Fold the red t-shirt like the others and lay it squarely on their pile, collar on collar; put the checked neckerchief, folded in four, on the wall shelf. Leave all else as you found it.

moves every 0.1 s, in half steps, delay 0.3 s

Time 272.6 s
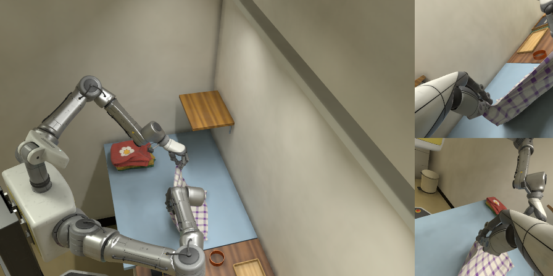C543 R493860515498600502439498579000t520559629i529562637m505548631r489551631e512792410 L497860583515599498402515514000t519447632i530442636m507442635r489448632e389773612

R459522501t501517490 L461522502501502508500t502476487
R463522501t501517490 L464520503501500508500t502476487
R466520502t501517490 L465518500501500506500t502476487
R466518502500498500500t501517490 L468518501501500506500t502476487e499494498
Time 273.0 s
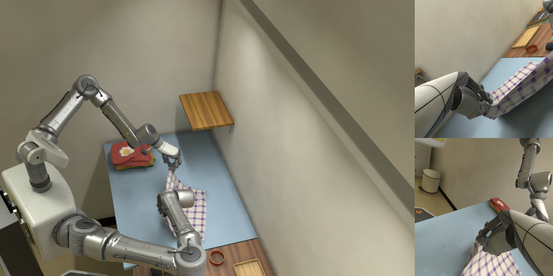C543 R484866515499600501438499579000t520559629i529562637m505548631r489551631e513793412 L488866583510599499401510514000t519447632i530442636m507442635r489448632e386774614

R468516501t501517490 L468518501501500506500t502476487
R470516500499500498500t501517490 L470516502501500506500t502476487
R471514500497500499500t501517490 L472514501501500506500t502476487m499511495
R474512501t501517490 L476512500501500506500t502476487
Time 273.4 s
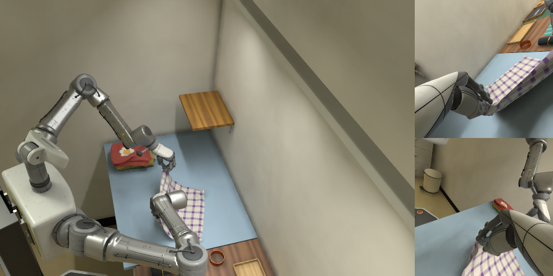C543 R476871516499600501438499578000t520559629i529562637m505548631r489551631e514798415 L480870584505600500401505514000t519447632i530442636m507442635r489448632e383773615

R480508500500498500500t501517490 L482508499t502476487
R488504499t501517490 L489504500t502476486i491519491r500501500
Rt501517490 Lt502476486
Rt501517490 Lt502476487
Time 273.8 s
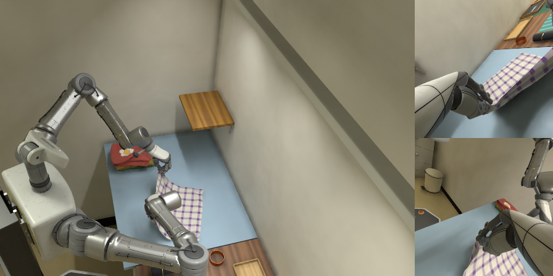C543 R471874516500600500438500578000t520559629i529562637m505548631r489551631e515801417 L475874584500600500401501514000t519447632i530442636m507442636r489448632e382773615

Rt501516490 Lt502476487i495521490
Rt501516490 Lt502476487
Rt501516490 Lt502476487
Rt501516490 Lt502476486
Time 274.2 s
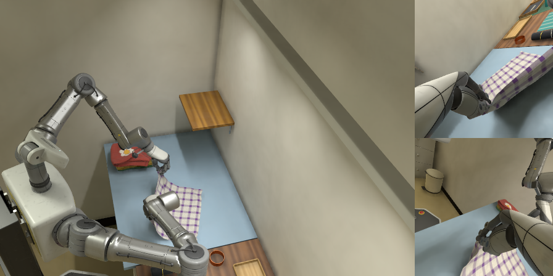C543 R470874516500600500437500578000t520559629i529562637m505548631r489551631e515801417 L474874584500600500401500514000t519446632i526441636m507441636r489449632e382773615

R504498498t501517490 L504498500t502476486
R514498498t501517490 L515498500500498500500t502476487
R525500497t501517490 L526498499500496500500t502476487
R531502497t501517490 L532500499500496500500t502476487
R536502497t501517490 L534500498502496499500t502476487
R536502497t501517490 L536502497502494499500t502476486
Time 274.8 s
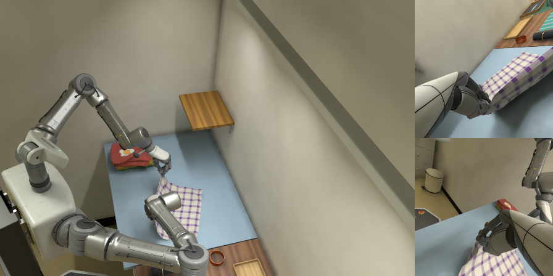C543 R472874516500600500437500578000t520559629i529562637m505548631r489551631e514801417 L476874584500600499401500513000t519446632i526440636m507441636r489449632e383773614

R538502496t501517490 L539502498502494499500t502476486
R540502497t501517490 L540504497500494500500t502476487
R540504497t501516490e500496500 L540504497499494498500t502476487
R542508496t501517490e501494502 L543506498501494497500t502476487
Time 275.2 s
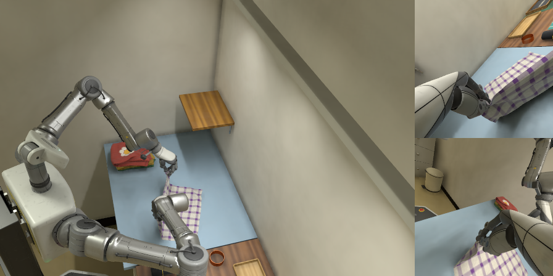C543 R480875515500600500437500578000t520559629i529562637m505548631r489551631e514799415 L484875583500600500400500509000t519446632i526440636m507441636r489449632e390773612

R542510496t501517490e501502502 L543510498502494499500t502476487
R542514496t501517490e502510504 L543514498502494499500t502476487
R544520496t501517490e502516505 L542518496502494499500t502476486
R542522496t501516490e502516505 L543520498501494497500t502476486
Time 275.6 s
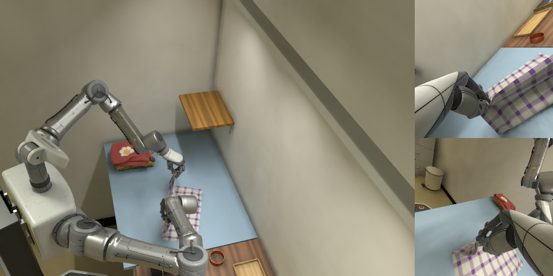C543 R490877515500600500437500578000t520559629i529562637m505548631r489551631e514798414 L494876583500600499400500505000t519446632i526440636m507441636r489449632e398775608

R538526496t501517490e503516512 L539526498499494498500t502476487
R536526497t501517490 L535526500t502476487
R532524499t501517490 L532522499502496499500t502476487
R530522498t501517490 L530520500503496501500t502476487
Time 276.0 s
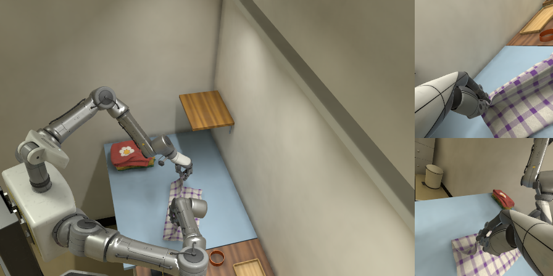C543 R499881514499600500437499578000t520559629i529562637m505548631r489551631e514800414 L504881582500600499400500501000t519446632i526440636m507442636r489449632e407779602

R525524497t501516490 L526524499502498504500t502476487
R523524496t501516490 L523522498502500504500t502476487e541516464
R521524497t501517490 L522522499502500504500t502476487e536522468
R517522499t501517490 L518524501t502476487e531524471
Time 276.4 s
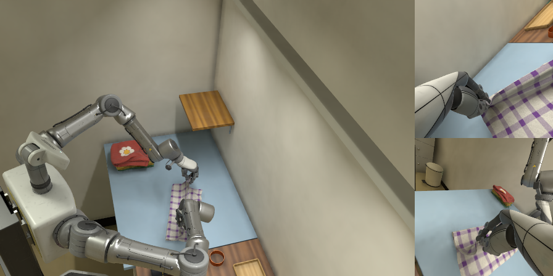C543 R507887514500600500437500578000t520559629i529562637m505548631r489551631e514804416 L511887582498600499400498499000t519446632i526440636m507442636r489449632e414784597

R514524498t501517490 L513524501501498502500t502476487e530524469
R513520499t501516490 L513518499502498504500t502476487e527520468
R508518499t501516490 L508516499t502476487e524518472
R507516497t501517490 L506514499501500502500t502476487e520518476
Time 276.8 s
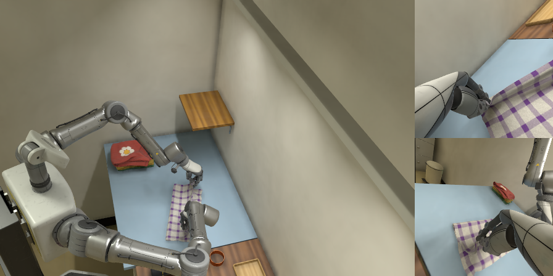C543 R512892514499600500437500578000t520559629i529562637m505548631r489551631e515806417 L516892582495600499400495499000t519446632i526440636m507441636r489449632e421787590

R504512498t501517490 L503510501t502476487e514516483
Rt501517490 Lt502476487e508510490
Rt501516490 L496500500t502476487
Rt501516490 Lt502476487
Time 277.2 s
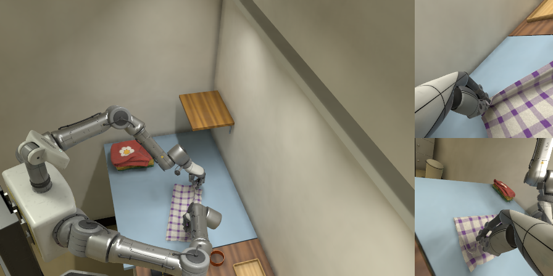C543 R514896514500600500437500578000t520559629i529562637m505548631r489551631e515809418 L519896582493600499400493498000t519446632i526440636m507441636r489449632e426790585

Rt501517490 Lt502476487
Rt501517490 Lt502476487
Rt501516490 Lt502476487
R490490498t501516490 L487490499t502476487
R481480497t501517490 L479480498501500497500t502476487e479502531
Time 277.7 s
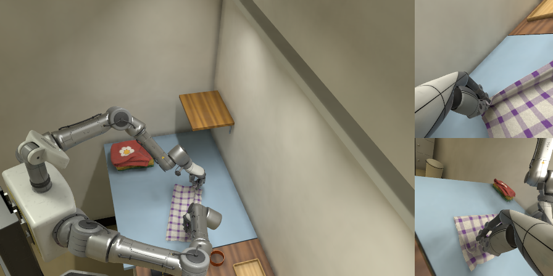C543 R515897514500600500437500578000t520559629i529562637m505548631r489551631e515810419 L519897582493600499400493498000t519446632i526440636m507441636r489449632e426790584

R473472499t501517490 L471472500t502476487e468502545
R470470500t501517490 L468470501500500496500t502476487e464494542
R470470500t501516490 L465470500500500496500t502476487
R469470499t501516490 L464470498500500496500t502476487
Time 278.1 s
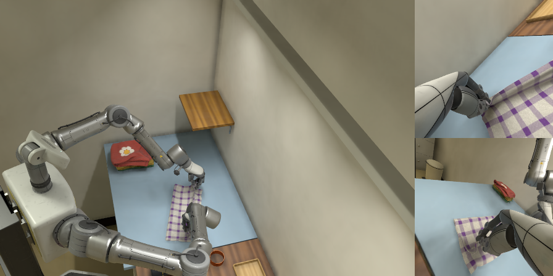C543 R512894514500600500437500578000t520559629i529562637m505548631r489551631e515807417 L516894582494600500400494499000t519446632i526440636m507441636r489449632e422790590

R467472499t501517490 L462472499500500496500t502476487
R463474501t501517490 L461472502498500495500t502476486
R457476502t501517490 L459476501498500496500t502476486
R454480501t501516490 L457482502499500498500t502476486
